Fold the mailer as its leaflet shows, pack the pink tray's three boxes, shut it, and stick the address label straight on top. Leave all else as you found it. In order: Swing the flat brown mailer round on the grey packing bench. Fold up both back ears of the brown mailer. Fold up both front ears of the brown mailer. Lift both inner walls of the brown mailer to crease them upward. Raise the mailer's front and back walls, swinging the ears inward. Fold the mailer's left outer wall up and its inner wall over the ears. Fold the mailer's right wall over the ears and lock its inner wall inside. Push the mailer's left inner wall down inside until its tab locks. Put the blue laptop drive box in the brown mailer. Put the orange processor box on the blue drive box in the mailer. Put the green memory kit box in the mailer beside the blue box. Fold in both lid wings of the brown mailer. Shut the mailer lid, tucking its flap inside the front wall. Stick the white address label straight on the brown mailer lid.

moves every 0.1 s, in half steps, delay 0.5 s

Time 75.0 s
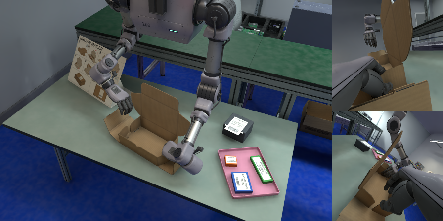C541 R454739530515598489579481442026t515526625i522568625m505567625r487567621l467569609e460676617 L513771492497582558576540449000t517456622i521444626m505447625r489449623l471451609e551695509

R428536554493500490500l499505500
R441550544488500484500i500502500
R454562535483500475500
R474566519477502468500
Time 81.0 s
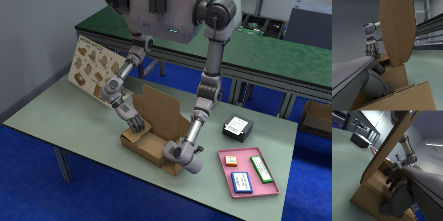C541 R467760520522596484578473443051t515518624i524590626m505578626r486579622l465580609e473684600 L513771491497582557576538448000t516458622i521446625m505446625r489447624l471451609e551695510

R497520503501500503500t501504499i500498500m500498500l500498500
R497522503t501505499i500498500m500498500r500498500
R497522503
R496522505502500501500t500505500i500498500m500498500l500499500
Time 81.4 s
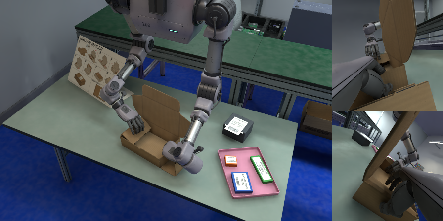C541 R466763521519597486578477442045t515522624i524588626m505577625r486579622l465579609e475684598 L513771491497582557576538448000t516458622i521446625m505446625r489447624l471451609e551695510

R495522507t500506499i500498500m500497500r500499500
R495518507503500503500t500507499i500497500r500499500l500499500
R495512507t500507499i500496500m500495500r500498500l500498500
R496508505t500507499i500496500m500495500
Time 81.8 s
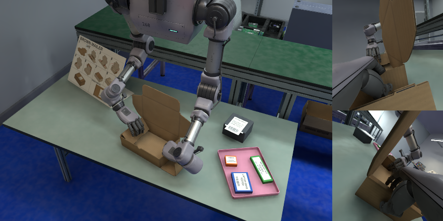C541 R466767521517598487579479442041t515524623i524586626m505574625r487577622l466577609e474685597 L513771491497582557576538448000t516458622i521446625m505446625r489447624l471451609e551695510

R496506505t501508499i500496500m500494500r500498500l500498500
R496506505t501509498i500495499m500493499r500497500l501497500
Rt501510498i500495499m500493499r500497500
Rt501511497i500495499m500492498r500497500l501497500
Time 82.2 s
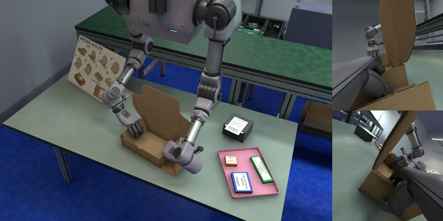C541 R465770522515598488579481442035t515528623i524583626m505573624r487576622l466577609e473686596 L513771491497582557576538448000t516458622i521446625m505446625r489447624l471451609e551695510

Rt501512497i500496500m500492499r500498500
Rt501513497i500496500m500491499r500498500l500498500
Rt501514496i500497500m500491498r500498500l500498500
Rt502516495i500496499m500490497r500497500l500498500
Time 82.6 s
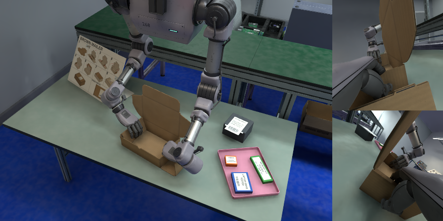C541 R464771522515598489579481442028t515531623i523577625m505571625r487573622l466574609e473686596 L513771491497582557576538448000t516458622i521446625m505446625r489447624l471451609e551695510

Rt502518494i500496499m500489497r500497500l501497500
Rt502519494i500496499m500489497r500496499 Lt502482492i499512495m500506497r501506497
Rt502520493m500489497r500496499l500499500 Lt500497499i500502499m500501499r500501500
Rt502520493i500497500m500489497r500496499 Lt500501500i500499500m500499500r500499500
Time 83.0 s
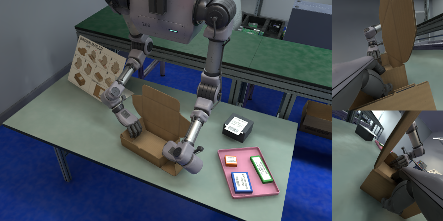C541 R464771522515598489579481442024t515532623i523573625m505570625r487571622l467571609e473686596 L513771491497582557576538448000t516458622i521446625m505446625r489447624l471451609e551695510

Rt502521492i500496499m500488496 Ll500499500
Rt503521492i500495499r500496499 L499508508504498502500t500501500i500500499m500500499r500500499l500498500
Rt503522491 Li500500499m500499500r500500499
Rt503523491i500495499m500487496r500496499 Lt499504500i500497500m500496499r500496500l499495500
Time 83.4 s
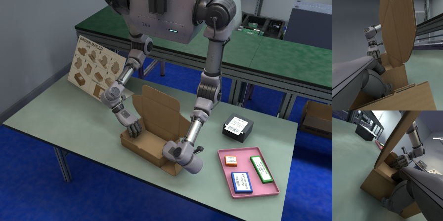C541 R464771522515598489579481442020t515534623i523570624m505568625r487569622l468568609e473686596 L513771491497582557576538448000t516458622i521446625m505446625r489446624l471451609e551695510

Rt503524491r500495499 Lt499511501i501490500m500490499r499492498l498488501
Rt503524490i500494499 Lt499517502i501486500m500488499r499489497l497485501
Rt504525489m500487495 Li501489500m500492500r499492498l498490500
Rt504526488i500493498m500486494r500495498 Lt499507502i500496501r499494499l499494500
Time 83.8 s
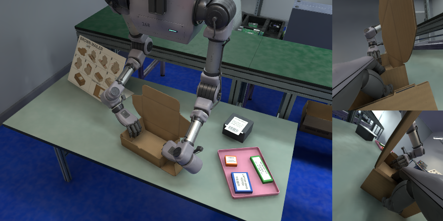C541 R464771523515598489579481442019t515535623i522569624m505568625r487568622l467568609e473686596 L512771492496582556576539448001t516460622i521444625m505444626r488444625l471450609e551695510

Lt500501501r500498500l499496500
Li500502500
Lt500498500
L504504506
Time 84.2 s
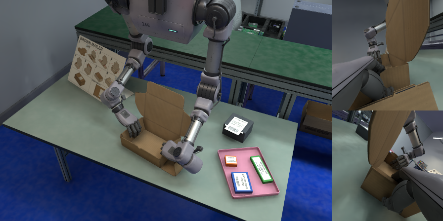C541 R464771523515598489579481442018t515535623i522568624m505568625r487568622l467568609e473686596 L512771492495582556576540448024t515472623i522433625m505434625r488435622l469437610e551695510

hold
L503498503497498497500
L506482501476494490500
L509462500461492489500
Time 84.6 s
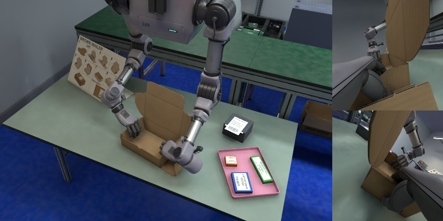C541 R464771523515598489580482442017t515536622i522568624m505567625r487568621l467568609e473686596 L512771492495582556576540448029t515476625i522432625m505432625r487432622l468432610e551695510

L509442495456490496500
L507426488461492505500
L509412484471496511500t500499499
L514408478478500516500t500499500
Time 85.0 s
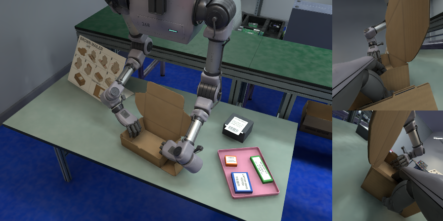C541 R464771523515598489580482442017t515536622i522568624m505567625r487568621l467568609e473686596 L512770492496585553577536448028t515475625i522433625m505432625r487432622l468432610e553695517

L525416467480502515500t500499500
L529432469484500512500
L517464481492500508500
L505490493
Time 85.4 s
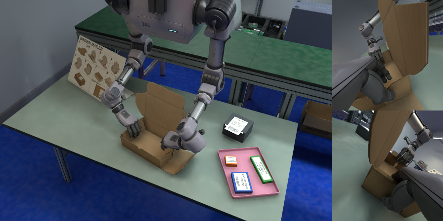C541 R464771523515598489579481442016t515536622i522568624m505567625r487568621l467568609e473686596 L514759490496596527581519445028t515475625i522433625m505432625r487432622l468432610e558693532

hold
hold
Rt503524490i500492498m500485494 L501502503
R501502503 L504502506 B502501498
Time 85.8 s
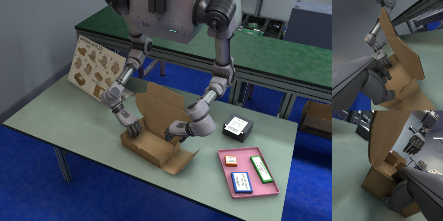C541 R464771522515598489579481442016t515537622i522568624m505567625r487568621l467568609e473686596 L518740483485598511580518442026t515474624i522433625m505432625r487432622l467432610e574690534

R501502507500498500500 L506500511500498500500 B504502495
R502502510 L507500514500496500500 B506504492
R503502512500496500500 L508500521500496500500 B508505489
R504502515500494500500 L511500525500496500500 B511506487
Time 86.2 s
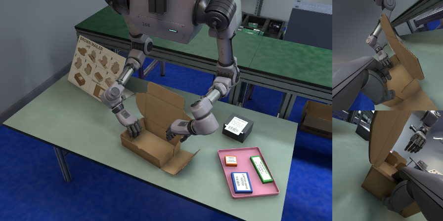C541 R464771522515598489579481442016t515537622i522568624m505567625r487568621l467568609e473686596 L518739483485598511579519442026t515474624i522433625m505432625r487432622l467432610e575690533

R505502518 L512500527500494500500 B512506486
R505502518498496499500 L513500530500494500500 B512506485
R505502518498494499500 L514500532500494500500 B513507484
R505502519501494498500 L513500530500494500500 B513507483
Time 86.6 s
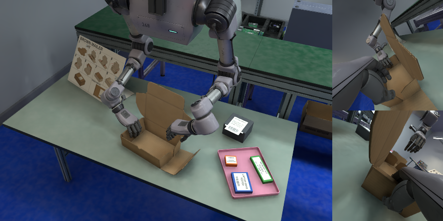C541 R464771523515598489579481442016t515537622i522568624m505567625r487568621l467568609e474685595 L519740483485598511579519442026t515474624i522433625m505432625r487432622l467432610e577688533

R505502518500494500500 L513500530500494500500 B513507484
R504502515500494500500 L511500529500494500500 B512506485
R505502513500496500500 L511500525500494500500 B510506487
R504502511500496500500 L509500519 B509505489
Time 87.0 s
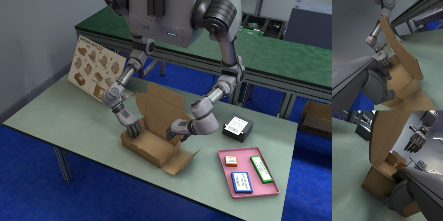C541 R464771523515598488579481442016t515537622i522568624m505567625r487568621l467568609e476684593 L518739483485598511579519442026t515474624i522433625m505432625r487432622l467432610e580685530

R503502508 L508500517500496500500 B507504492
R500502504498498499500 L504500511 B504502494
B502501497
R500502500
